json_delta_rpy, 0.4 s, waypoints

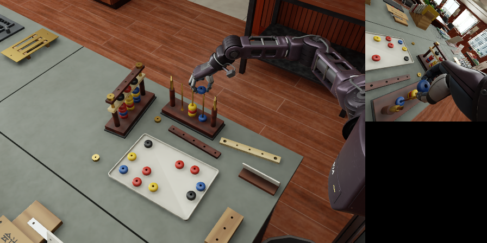R 539 -356 210, 0 0 -100, 97 24 0, 27, tips 12 19 104, 20 57 105, 5 59 105, -8 35 50, -18 35 45. Base. Camera 366 533 1061, 18 -64 -75, -97 -26 -1

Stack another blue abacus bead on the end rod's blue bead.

{"arm": {"position": {"x": -8.4, "y": -14.9, "z": -7.3}, "rotation": {"roll": 0.1, "pitch": 0.1, "yaw": 0.6}, "grip": 0.15, "thumb": {"thumb_x": 0.0, "thumb_y": 8.5, "thumb_z": -1.0}, "index": {"index_x": -0.3, "index_y": -3.8, "index_z": -0.9}, "middle": {"middle_x": 0.0, "middle_y": -4.7, "middle_z": -1.7}, "ring": {"ring_x": 0.0, "ring_y": 1.1, "ring_z": -1.2}, "little": {"little_x": 1.0, "little_y": 0.0, "little_z": -1.1}}}
